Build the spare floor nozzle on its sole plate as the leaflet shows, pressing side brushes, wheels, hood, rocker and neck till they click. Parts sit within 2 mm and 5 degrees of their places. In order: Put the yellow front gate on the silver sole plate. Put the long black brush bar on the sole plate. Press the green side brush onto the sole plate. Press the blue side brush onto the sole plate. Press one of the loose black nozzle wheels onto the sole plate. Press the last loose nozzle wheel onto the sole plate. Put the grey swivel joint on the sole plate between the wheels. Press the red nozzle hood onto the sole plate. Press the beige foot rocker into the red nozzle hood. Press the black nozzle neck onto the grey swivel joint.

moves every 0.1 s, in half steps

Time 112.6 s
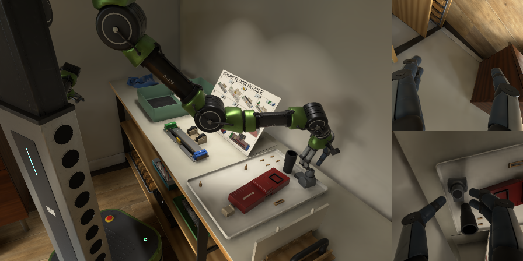C532 R611661449500600500407500463043t500469646i512529647m488530647e508604446 L329668575487588546447533422126t500575645i512426647m488426647e350626478

R496550497
R496532499
hold
hold
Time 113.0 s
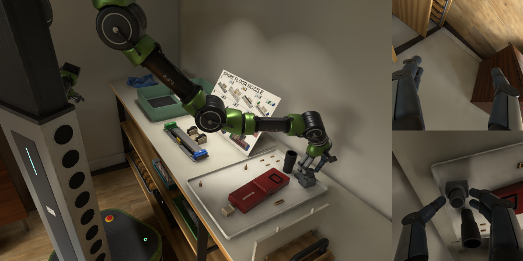C532 R611668449500600500407500464043t500469646i512529647m488530647e508604446 L329668575487588546447533422126t500575645i512426647m488426647e350626478

hold
Rt500505500i500495500m500496500
Rt500512500i500487500m500488500
Rt500512500i500487500m500488500
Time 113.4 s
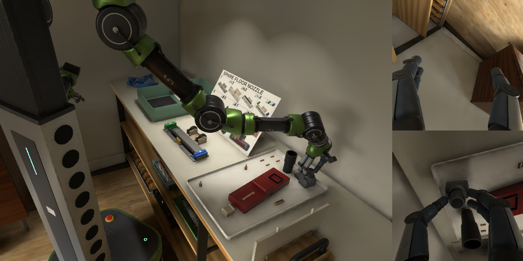C532 R611668449500600500407500464029t500476646i512522647m488523647e508604446 L329668575487588546447533422126t500575645i512426647m488426647e350626478

R498498498t500506500i500493499m500490500
Rt500505500
Rt500510496i500492497m500495498
Rt500518492i500485495m500489495
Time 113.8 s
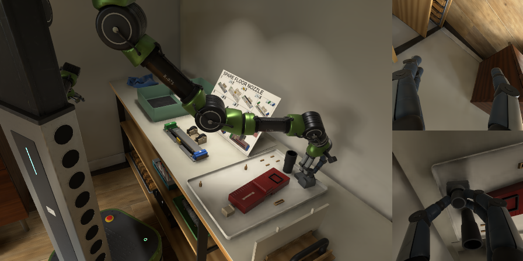C532 R612668449500600500407500464021t500481646i512518647m488519647e509604446 L329668575487588546447533422126t500575645i512426647m488426647e350626478

R496498501t500521490i500482493m500485493
Rt500519492
R496490501t500520491i500481493m500483494
R496478501t500521490i500480492m500481493
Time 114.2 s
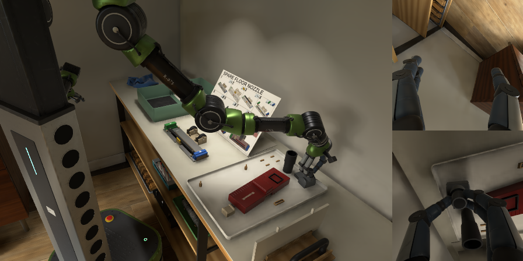C532 R611668449500600500407500464019t500482645i512518647m488519646e508604446 L329668575487588546447533422126t500575645i512426647m488426647e350626478

R496456499t500522490i500479492
R496436499
R494410501
R490390503500498500500
